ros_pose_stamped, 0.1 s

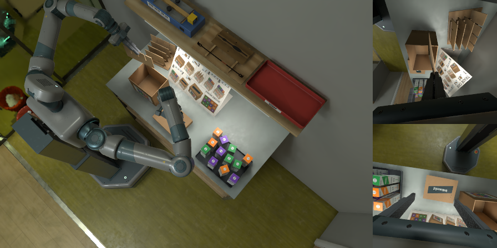R 443 -361 259, 0 0 -100, 0 100 0, 128. L 566 19 329, 13 -60 -79, 97 24 -3, 2. Base. Camera 181 -809 1723, 17 22 -96, 67 -74 -5
right_pose: {position: {x: 0.4434, y: -0.3605, z: 0.2587}, orientation: {x: 0.000, y: -1.000, z: 0.001, w: 0.001}}
right_gripper: {position: 0.1280}
left_pose: {position: {x: 0.5657, y: 0.0186, z: 0.3287}, orientation: {x: 0.579, y: 0.748, z: -0.209, w: 0.248}}
left_gripper: {position: 0.0021}
base: {forward: 0.0000, left: 0.0000, turn_left: 0.000}

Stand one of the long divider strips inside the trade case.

right_pose: {position: {x: 0.4434, y: -0.3606, z: 0.2586}, orientation: {x: 0.000, y: -1.000, z: 0.000, w: 0.001}}
left_pose: {position: {x: 0.5513, y: -0.0411, z: 0.3157}, orientation: {x: 0.578, y: 0.747, z: -0.211, w: 0.250}}
left_gripper: {position: 0.0000}
